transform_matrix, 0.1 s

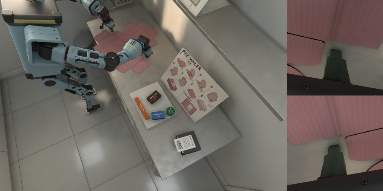R 648 -234 14, 19 7 -98, -33 94 0, 0. L 495 174 14, 20 7 -98, -36 93 -1, 0. Base. Camera 243 -1005 1071, 19 39 -90, 90 -44 0
right matrix: -0.922 -0.334 0.194 0.648 -0.326 0.943 0.073 -0.234 -0.207 0.004 -0.978 0.014; gripper: 0.000
left matrix: -0.912 -0.358 0.203 0.495 -0.351 0.934 0.068 0.174 -0.214 -0.009 -0.977 0.014; gripper: 0.000
base: 0.000 0.000 0.000

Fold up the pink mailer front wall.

right matrix: -0.923 -0.334 0.192 0.644 -0.326 0.943 0.072 -0.236 -0.205 0.004 -0.979 0.012
left matrix: -0.912 -0.357 0.202 0.492 -0.351 0.934 0.068 0.173 -0.213 -0.009 -0.977 0.013
